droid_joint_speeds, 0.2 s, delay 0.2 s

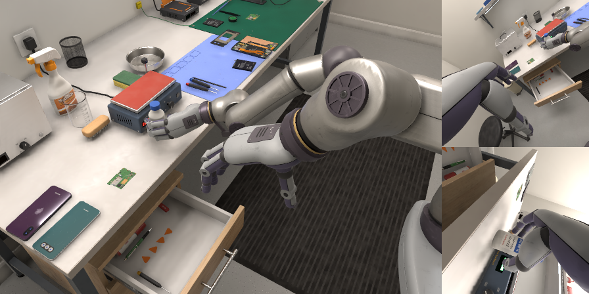R joints 7 59 76 -27 -26 -77, 820 -321 851, 83 -42 -37, 45 89 0, 64, tips 17 11 137, 26 93 138, 5 90 138, -15 91 134. L joints -38 15 103 -42 46 45, 487 66 1108, 0 0 -100, -98 21 0, 106, tips 17 12 136, 28 -115 137, 6 -116 138, -18 -116 134. Camera 450 418 1537, 17 -69 -70, -97 -24 0

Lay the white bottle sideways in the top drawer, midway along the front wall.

[0.00, 0.00, 0.00, 0.00, 0.00, 0.00, 0.52, 0.000, 0.012, 0.000, -0.001, -0.014, 0.000, 0.000, -0.015, 0.000, 0.001, -0.015, 0.000, 0.00, 0.00, 0.00, 0.00, 0.00, 0.00, 0.00, 0.000, 0.000, 0.000, 0.000, 0.000, 0.000, 0.000, 0.000, 0.000, 0.000, 0.000, 0.000]
